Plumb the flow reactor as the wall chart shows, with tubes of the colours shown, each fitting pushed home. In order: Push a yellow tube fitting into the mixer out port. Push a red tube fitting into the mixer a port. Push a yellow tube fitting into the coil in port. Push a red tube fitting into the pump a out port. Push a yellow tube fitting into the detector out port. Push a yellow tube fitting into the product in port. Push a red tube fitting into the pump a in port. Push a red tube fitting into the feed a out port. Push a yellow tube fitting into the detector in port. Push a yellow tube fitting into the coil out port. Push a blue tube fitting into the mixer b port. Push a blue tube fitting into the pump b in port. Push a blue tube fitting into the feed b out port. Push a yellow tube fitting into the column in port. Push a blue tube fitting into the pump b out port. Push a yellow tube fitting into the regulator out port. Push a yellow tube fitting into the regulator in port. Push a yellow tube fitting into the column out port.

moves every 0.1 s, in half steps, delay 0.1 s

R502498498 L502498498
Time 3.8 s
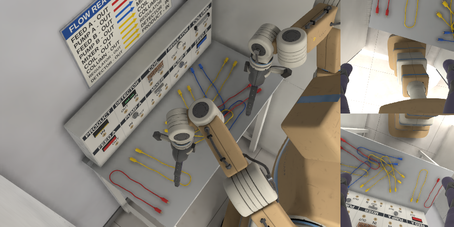C560 R545735400500600500467500405126t500426646i500574647e594677425 L490754353500600500532500595126t500575646i500426647e528690309

hold
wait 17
R502494498 L503494496
R502482498e498484500 L503482496e505480497
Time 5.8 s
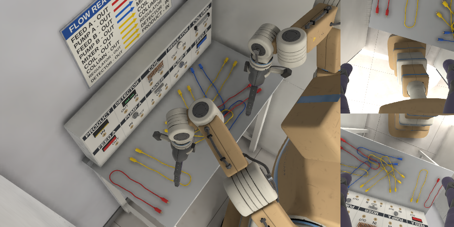C560 R545735400500600500467500405126t500426646i500574647e594677425 L490754353500600500532500595126t500575646i500426647e528690309

R503466496e498468502 L502466498e507460493
R503450496e498454498 L504450499e511446494
R502442498e503452482 L504442499e515446499
R502444498e503452482 L502442498e512450500
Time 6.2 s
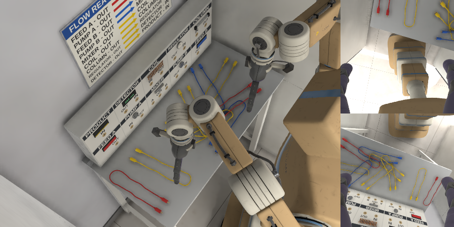C560 R545728400500600500467500405126t500426646i500574647e595672424 L490747353500600500532500595126t500575646i500426647e530683308

R502452498e497456493 L502452498e504454499
R502454498e496458499 L500456498e500456498
R502454500e496456499 L500454498e502454498
R502454498e498456498 L502452498e502454498
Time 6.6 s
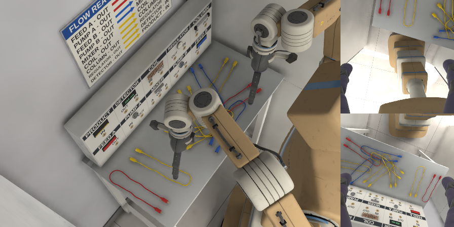C560 R545717400500600500467500405126t500426646i500574647e596662422 L490737352500600500532500595126t500575646i500426647e532672308

R502454498e498456498 L504452499e502454498
R502456498e495458505 L504458499e501454496
R502468498e488460522 L502468498e495456493
R502484498e488478520 L502484498e495474495
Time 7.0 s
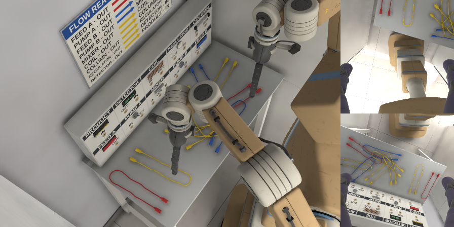C560 R545708400500600500467500405126t500426646i500574647e595651424 L490727352500600500532500595126t500575646i500426647e533660307

hold
hold
hold
hold
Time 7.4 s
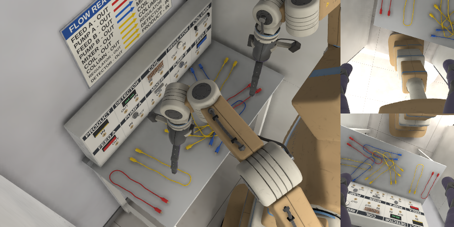C560 R545708400500600500467500405126t500426646i500574647e594650425 L490727353500600500532500595126t500575646i500426647e533659306

R502518500500498498500t500504500i500496500 L507514487502480502500t500496500i500505500
R502542502498494498500t500512500i500488500e479514547 L511532478501460504500t500488500i500512500e465508469
R499568506499488496500t500512500e460528568 L514544470501444504500t500488500i500512500e449516457
R496586509499486496500t500510499i500490499e447536571 L517548467499438504500t500490500i500511500
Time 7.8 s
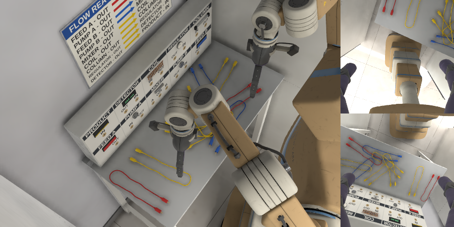C560 R545714401501600500470500405115t500434647i500565647e592651430 L491732350499600500515500599115t500566646i500435647e530659302

R496596509497486493500t500507500i500490500e442544566 L517552465499434504500t500493500i500511500
R498602510497484493500t500505500i500489500e444546556 L519552465499432506500t500495500i500511500
R500602510497484493500t500505500i500488500e444546544 L519552465499432506500t500495500i500511500
R498600510497484493500t500506500i500489499e445546532 L519552465499434504500t500494499i500511498
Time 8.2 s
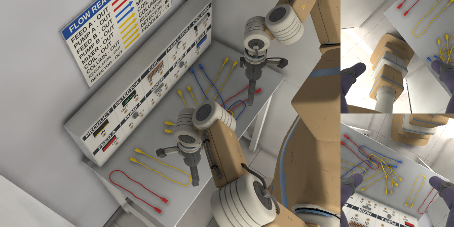C560 R543737404507600499482500402090t500444646i500551647e579662445 L494744342495600498463500593090t500556646i500449647e519664291

R498602510497484493500t500507500i500489494e445548522 L519554465497434504500t500493500i500511494e471522482
R496602509499484494500t500508500i500488489 L517552467497434504500t500492500i500512489e477520491
R498602510499484494500t500508499i500487485 L517552467497432504500t500492499i500513486e475522493
R498602510499484494500t500508496i500489489 L519554465495432503500t500492495i500511489e471528494
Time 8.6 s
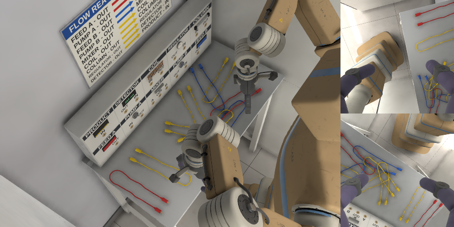C560 R543756406512599499492500400068t500452646i500537639e570669448 L497754336494600494428500570068t500548646i500463639e515667288

R498600510499486494500t500508492i500490494 L517554465496432501500t500492492i500510494e472530499
R496600509501486494500t500508490i500490499 L517554467496432501500t500491490i500509498e472532499
R496598511501486494500t500512488i500495500 L517552467496432501500t500488489i500505500
R498594510501486494500t500510491i500495500 L517552467496432501500t500490492i500505500
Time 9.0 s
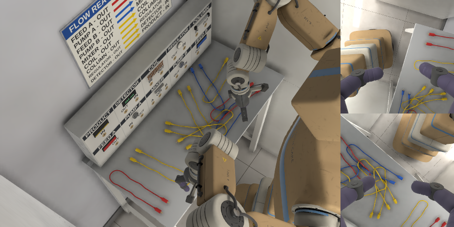C560 R542778408518598501503500400045t500463637i500524631e558680448 L500766329496599489404500529044t500536637i500476631e509673287

R500578508501488496500t500508495i500495500 L517554465494432501500t500493495i500505500
R501556506500492498500t500505499 L517552465494434499500t500495498i500504500
R501528504500496500500t500505500 L517552467496434499500t500495499
R502508500t500507500 L517554467496432499500t500493500
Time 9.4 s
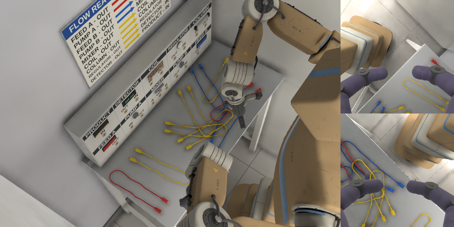C560 R541793410521598502510500401029t500473630i500519631e551692446 L503777322503599485402500482030t500527630i500480631e503681285

Rt500505499i500497498 L517554467494432497500t500495499i500503498e475544481
Rt500509496i500489494 L517552467494434497500t500491496i500513493e475550473
Rt500500499i500497498 L514548468496444497500t500499499i500504498
Rt500505498i500492496 L514540472498456500500t500494498i500510496
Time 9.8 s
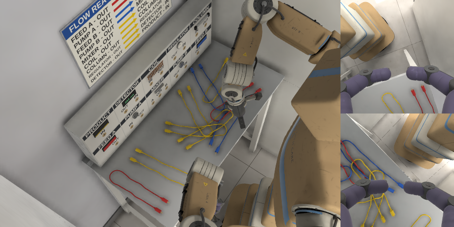C560 R541793410521598502511500401014t500482628i500513628e550693446 L506789316512598484420500440014t500518628i500487627e498690281

Rt500498502i500507503 L509524483498474500500t500502503i500493504
hold
L502498500500500500500t500503502
hold
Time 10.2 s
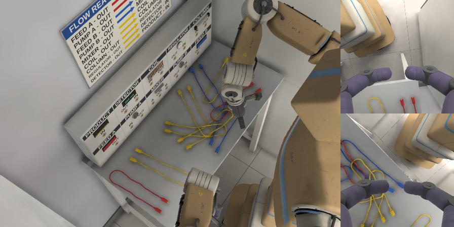C560 R541793409521598502510500401020t500481629i500517630e550693446 L507793313515598486431500428018t500519630i500484630e496696277

Ri500501501
Li500499500
hold
R504496499 L504494501
L506494501
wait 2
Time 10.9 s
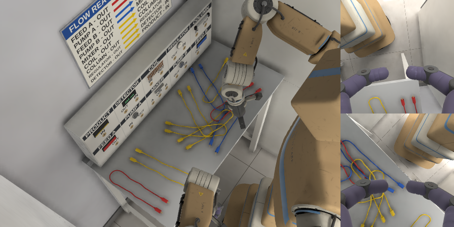C560 R541793409521598502511500401022t500480630i500519631e550693446 L508793313515598486431500428022t500520630i500481630e496696277

hold
R487498495
R465498489
R442498485
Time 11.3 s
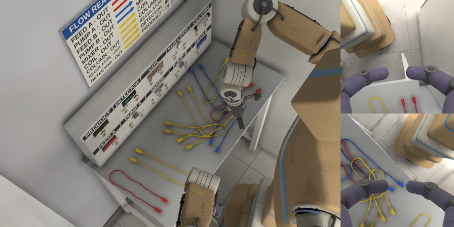C560 R538793408521598502510500401022t500480630i500519631e549693444 L508793313515598486430500428022t500520630i500481630e496696277

R427498479
R419496478
R421496478e476508436
R436498481
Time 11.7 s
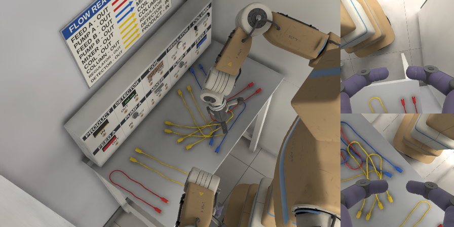C560 R523793405522598502510500401022t500480630i500519631e545695436 L508793313515598486430500428022t500520630i500481630e496696277

R452498486
R477498493
hold
hold
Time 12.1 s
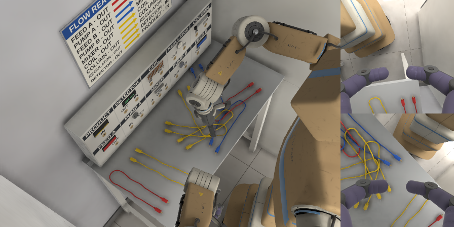C560 R515793402521598503511500401022t500480630i500519631e542696427 L508793313515598486430500428022t500520630i500481630e496696277

hold
hold
hold
R504498503
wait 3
B500500498
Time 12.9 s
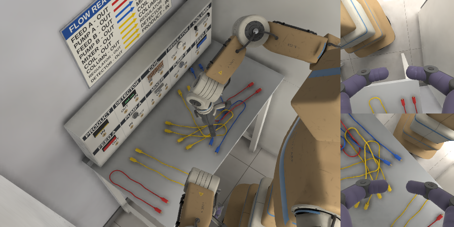C560 R515793402521598502510500401022t500480630i500519631e542696427 L508793313515598486430500428022t500520630i500481630e496696277

B501499491
B503499480
B504498469
B505497459
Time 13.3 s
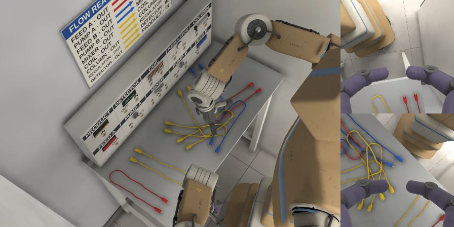C560 R516793406521598502507500400022t500480630i500519631e544696429 L506793316514598485428500431022t500520630i500481630e494696280

B507497450
L504496501 B508496441
B509496433
B510495427
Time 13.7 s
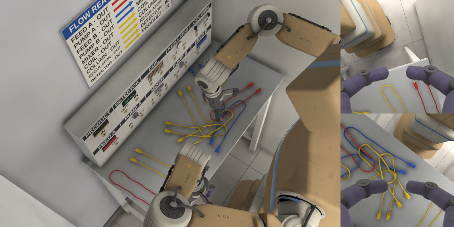C560 R525793421521598498489500401022t500480630i500519631e557696440 L499793334512598483417500444022t500520630i500481630e480696302

B510495422
B510494419
B511494416
B511494415
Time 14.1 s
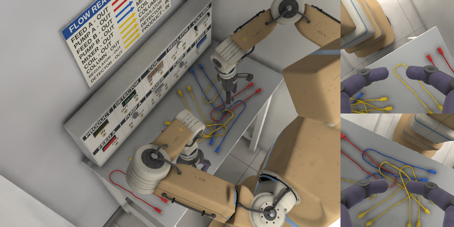C560 R538793436520598494470500405022t500480630i500519631e571696447 L496793356508598481408500462022t500520630i500481630e472696324

B511494414
B511494418
B511494421
B510495426
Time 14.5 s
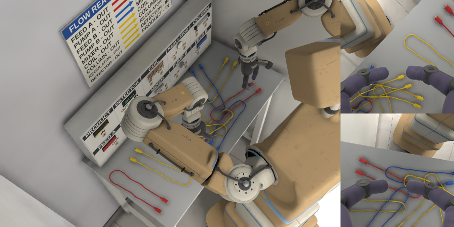C560 R557793450518598489448500415022t500480630i500519631e592696453 L497793383503598479401500485022t500520630i500481630e466696357

B509495431
B508496440
B507497447
B506497456
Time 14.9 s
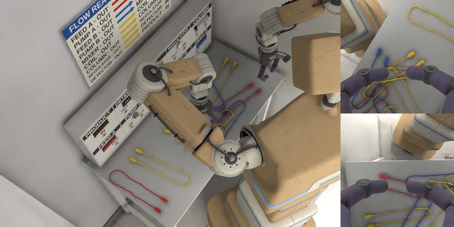C560 R577793458515598486432500427022t500480630i500519631e614696454 L504793405499598479400500506022t500520630i500481630e469696390

B504498467
B503498477
B501499488
hold
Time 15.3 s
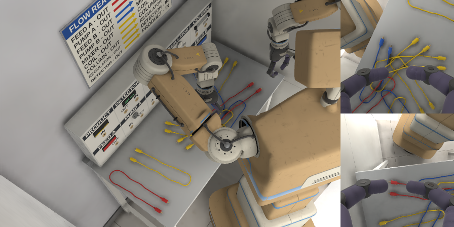C560 R584793460514598485426500432022t500480630i500519631e620696453 L508793412497598479401500513022t500520630i500481630e472696400

hold
hold
hold
hold
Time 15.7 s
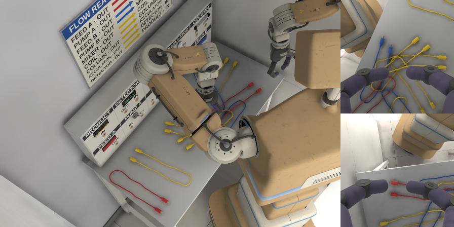C560 R584793460514598485426500432022t500480630i500519631e620696453 L507793412497598480401500513022t500520630i500481630e472696400

hold
L491514504506486499500
L478532510515472499500
L464550515520458500500
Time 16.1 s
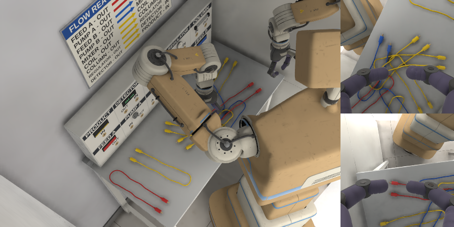C560 R584793460514598485426500432022t500480630i500519631e620696453 L506795413499598482400500507022t500520630i500481630e470697399

L457558520524450503500
L455564522527446505500
L455564524529446508500
L455566524529444510500e473566480
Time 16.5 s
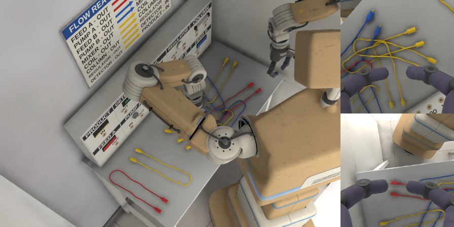C560 R584793460514598485426500432022t500480630i500519631e620696453 L496810419499600501405500468022t500520630i500481630e460709393

L457564524526446511500e483568491
L457566524524444515500e499560506
L456564526523444517500
L456564528523444519500e520564520
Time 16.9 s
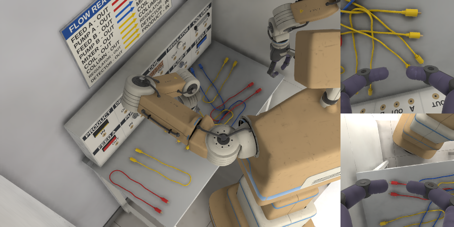C560 R584793460514598485426500432022t500480630i500519631e620696453 L487822423489599513422499438022t500520630i500481630e458718392

L455562530520446522500e526570525
L455558532518446524500
L457552534516448523500
L461542531513458519500
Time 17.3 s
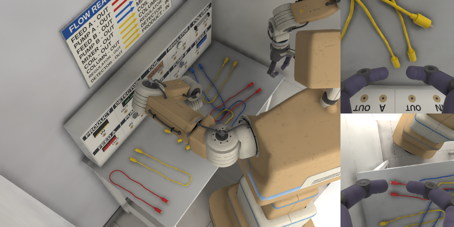C560 R584793460514598485426500432022t500480630i500519631e620696453 L475836431465592517455499410022t500519630i500481630e466734399

L468532526508468514500
L483516515504482509500
L497504506
hold
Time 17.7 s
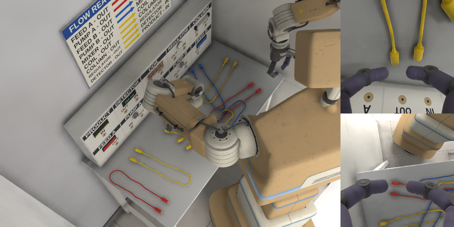C560 R584793460514598485426500432022t500480630i500519631e620696453 L470841435457589514469500405022t500519630i500481630e471739402

L502496498
L506498499t500499500
L521512496t500496499i500506498
L538526493t500499500i500501500
L536534493t500495498i500508497
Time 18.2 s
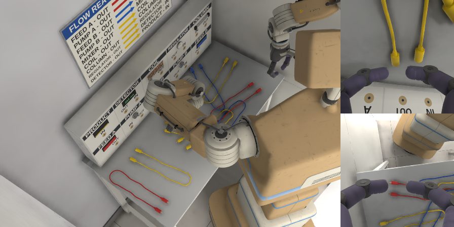C560 R584793460514598485426500432022t500480630i500519631e620696453 L471842434457589514469500405019t500518630i500482630e472740402

L521532496t500500501i500499501
L500520500t500501501
L483504505
L472498507
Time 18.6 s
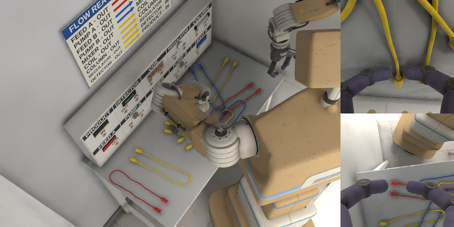C560 R584793460514598485426500432022t500480630i500519631e620696453 L475849434457589514469500405016t500517630i500484630e476746403

L466496510
L470496508
L474496507
hold
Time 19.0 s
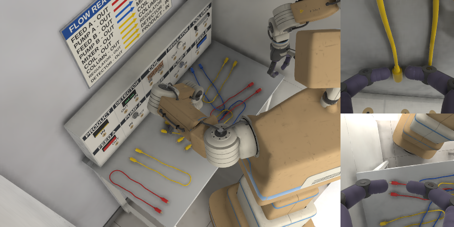C560 R584793460514598485426500432022t500480630i500519631e620696453 L469849436457589514469500405017t500518630i500483630e473744402

hold
L502496498
hold
hold
